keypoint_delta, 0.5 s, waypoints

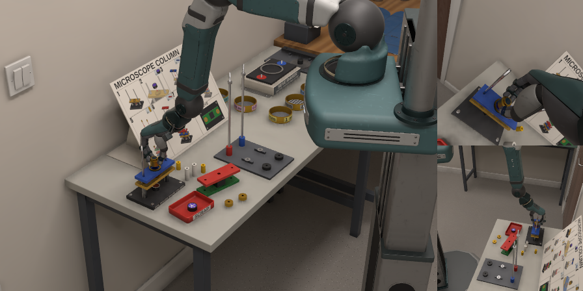R -181 1102 1706, -2 100 1, -82 -2 58, 19, tips 15 28 124, 24 62 126, 6 61 125. Base. Camera 1220, 0 53 85, 100 0 0

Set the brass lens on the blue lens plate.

R500505501488500510512500493t501510497i499495499m500496498 B500500500
